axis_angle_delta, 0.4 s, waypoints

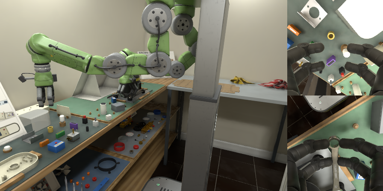R 350 -69 875, -7 1 -100, 48 87 -3, 13, tips 18 -16 130, 18 14 130, -18 11 130, -18 -12 130. L 496 390 948, 1 -2 -100, 71 -71 3, 35, tips 18 26 131, 18 -25 131, -18 -26 131, -18 25 130. Base. Camera -211 956 1248, 39 -87 -29, -91 -41 2

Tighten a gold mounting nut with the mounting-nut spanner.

right position: 0.7 -0.1 0.0; rotation: -0.66 -0.22 -0.71 0.4; gripper: 0.0; thumb: 0.0 0.9 -0.5; index: 0.2 -1.5 -0.9; middle: 0.2 -1.4 -0.9; ring: 0.2 1.6 -0.9
left position: 0.0 0.0 0.0; rotation: 0.99 -0.08 0.06 0.2; gripper: 3.6; thumb: 0.0 0.0 0.0; index: 0.0 -0.1 0.0; middle: 0.0 0.0 0.0; ring: 0.0 0.0 0.1
base: 0.0 0.0 0.0
